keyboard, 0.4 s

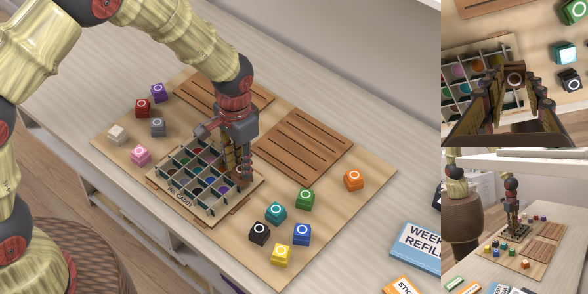R -39 1174 913, 1 100 0, 57 -1 -82, 29. Base. Camera 2109, -5 77 63, 100 7 0

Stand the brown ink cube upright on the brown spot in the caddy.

> a86 f1 w30 q6 x5
